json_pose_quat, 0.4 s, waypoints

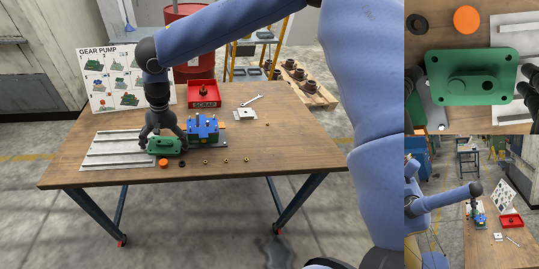R 653 20 35, 1 5 -100, 29 96 5, 143, tips 0 -83 176, 15 82 178, -15 82 178. Base. Head -12 45. Camera 137 -21 585, 69 -15 -71, -21 -98 0
{"arm": {"position": [0.653, 0.020, 0.035], "rotation": [0.001, 0.147, 0.989, 0.027], "gripper": 0.143, "thumb": [0.000, -0.083, 0.176], "index": [0.015, 0.082, 0.178], "middle": [-0.015, 0.082, 0.178]}, "base": [0.000, 0.000, 0.000], "head": [-0.213, 0.779]}

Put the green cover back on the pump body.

{"arm": {"position": [0.653, 0.021, 0.034], "gripper": 0.132, "thumb": [0.000, -0.077, 0.176], "index": [0.015, 0.078, 0.178], "middle": [-0.015, 0.076, 0.178]}}
